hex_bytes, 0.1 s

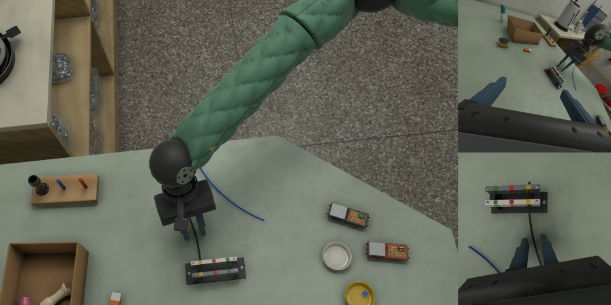R -101 1077 318, 11 93 -35, -95 0 -32, 24. L 27 951 17, -67 50 55, 53 -20 83, 110. Camera 1902, -2 91 42, 100 2 0

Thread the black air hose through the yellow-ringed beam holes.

7F67FC7FD800800800C71800800800800800800000
